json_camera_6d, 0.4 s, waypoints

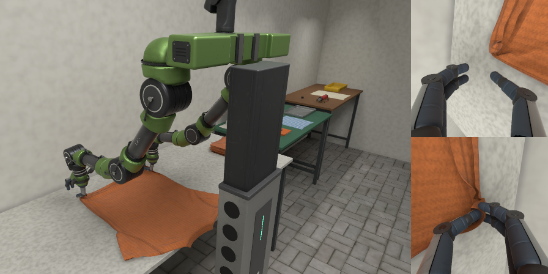R -370 185 1803, -49 61 62, -62 -75 24, 0, tips 0 -4 140, 12 6 144, -12 8 144. L -638 262 1453, -49 61 62, 71 70 -13, 38, tips 0 28 146, 12 -27 147, -12 -27 147. Base. Camera 1670, 3 -93 -36
{"right": {"position": [-0.370, 0.185, 1.803], "rotation": [-0.610, 0.271, -0.744, -0.622, -0.745, 0.240], "gripper": 0.000, "thumb": [0.000, -0.004, 0.140], "index": [0.012, 0.006, 0.144], "middle": [-0.012, 0.008, 0.144]}, "left": {"position": [-0.638, 0.262, 1.453], "rotation": [0.513, -0.371, 0.775, 0.705, 0.697, -0.133], "gripper": 0.038, "thumb": [0.000, 0.028, 0.146], "index": [0.012, -0.027, 0.147], "middle": [-0.012, -0.027, 0.147]}, "base": [0.000, 0.000, 0.000]}

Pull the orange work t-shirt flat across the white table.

{"right": {"position": [-0.370, 0.185, 1.803], "rotation": [-0.610, 0.271, -0.744, -0.623, -0.745, 0.240], "gripper": 0.000, "thumb": [0.000, 0.016, 0.127], "index": [0.012, -0.013, 0.134], "middle": [-0.012, -0.012, 0.134]}, "left": {"position": [-0.562, 0.242, 1.429], "rotation": [0.174, -0.604, 0.778, 0.870, 0.464, 0.166], "gripper": 0.046, "thumb": [0.000, 0.033, 0.146], "index": [0.012, -0.032, 0.147], "middle": [-0.012, -0.032, 0.147]}, "base": [0.000, 0.000, 0.000]}
